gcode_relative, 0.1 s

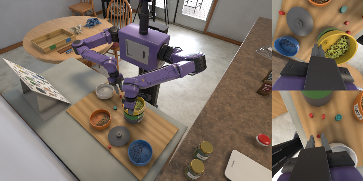R 380 34 72, 10 39 -92, 97 -26 0, 26. L 517 231 147, 0 0 -100, -94 -35 -1, 4. Base. Camera 930 534 878, -57 -38 -73, -57 82 2

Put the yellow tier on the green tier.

T2 G91 G1 X0.0 Y-0.2 Z-3.3 A0.0 B0.0 C0.0 S0.0
